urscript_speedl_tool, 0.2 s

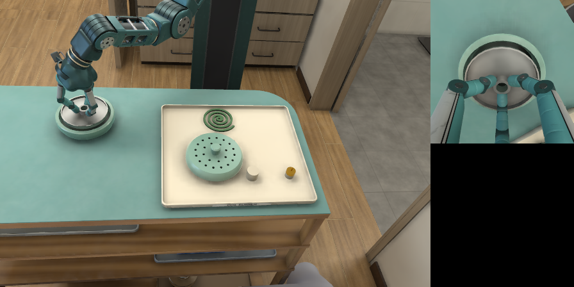R -292 733 758, 0 100 0, 95 0 31, 23, tips 0 -19 152, 16 9 152, -18 10 152. Base. Camera 1609, 8 74 67, 99 -10 0

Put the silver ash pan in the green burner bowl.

speedl(in_tool([0.001, 0.000, 0.022, 0.00, 0.00, 0.00]), a=5)
rq_move(242)
set_thumb([0.000, 0.000, 0.000])
set_index([0.000, 0.000, 0.000])
set_middle([0.000, 0.000, 0.000])
set_base([0.000, 0.000, 0.00])
